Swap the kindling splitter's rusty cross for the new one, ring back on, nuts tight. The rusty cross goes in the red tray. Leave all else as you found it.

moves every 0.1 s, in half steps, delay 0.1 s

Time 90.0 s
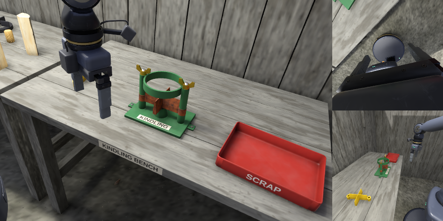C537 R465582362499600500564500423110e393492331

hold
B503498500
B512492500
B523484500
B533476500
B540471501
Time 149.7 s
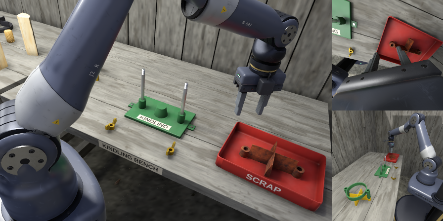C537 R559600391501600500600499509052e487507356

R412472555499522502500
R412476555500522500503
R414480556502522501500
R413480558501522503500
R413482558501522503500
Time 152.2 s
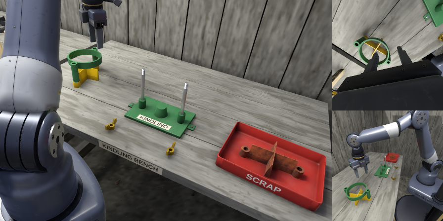C537 R439598472501600500555499417055e440514392

R442560538502514501500
R463556523502510501500
R485540509502506501500
R497520501
R500506500500500500500
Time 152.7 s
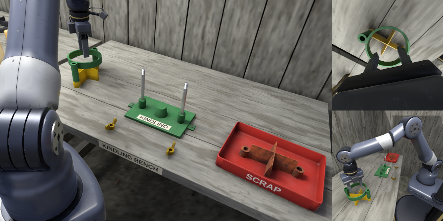C537 R428612479500600500547500412055e436521400

R501498498
hold
hold
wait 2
R503498497
hold
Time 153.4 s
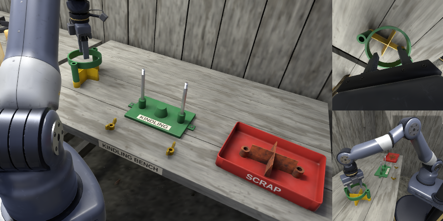C537 R428612479500600500547500412055e436522400

R502498496
hold
hold
R501518498500500500490
R501538498500500500485
R501556498
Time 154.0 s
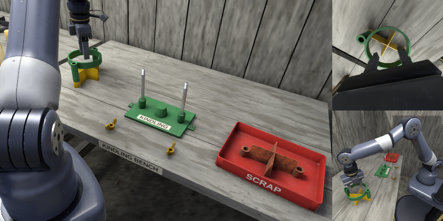C537 R428613479500600500547500412051e436522400

R499564497
R501564498
R501562498
R501546498
R501528498
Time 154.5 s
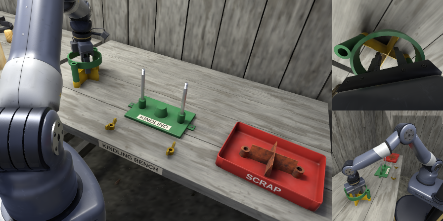C537 R428630479500600499547499412040e435528405

R501510498
hold
hold
R498504499502500501460
hold
hold
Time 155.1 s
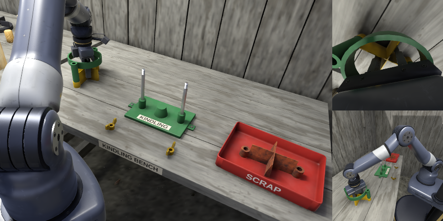C537 R428633479500600499547499412039e435530407

R501504498
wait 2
R501494498
R501484498
R502468496502496501500
R504446495502492501500
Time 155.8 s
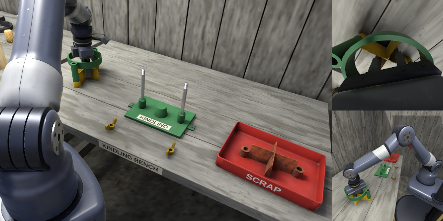C537 R428633478500600499547499412037e435530406

R514424489501486498500
R526404481501480498500
R540402469502474501500
R550406461502470501500
R560420452500466500500
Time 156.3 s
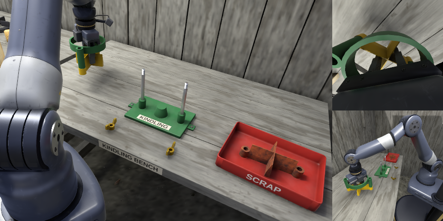C537 R435613473500600500563500423036e439519398

R567426448498462499500
R573432445498460499500
R573438445501460498500
R576444442501460498500
R577448440500458500500
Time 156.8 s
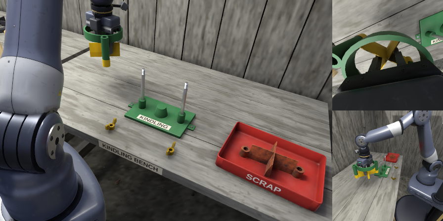C537 R454597460500600500587500451036e446507382

R579452439500458500500
R582454438501458498500
R582460438499458497500
R582464438499460497500
R583468436500462500500
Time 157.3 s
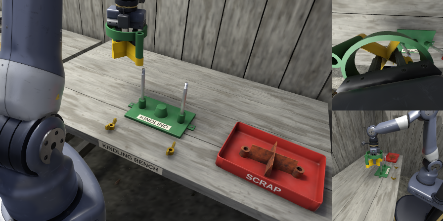C537 R476588443500600500600500490036e452499368

R583472436500464500500
R584478439499466497500
R581486440499470497500
R570498446498476499500
R556506457500482500500
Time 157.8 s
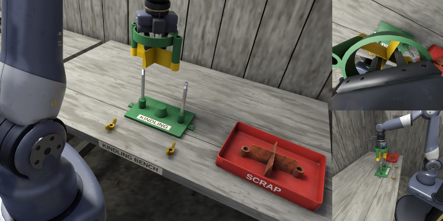C537 R499584427500600500597500523036e457497358

R535512474501488498500
R517512486501492498500
R505504493
hold
hold
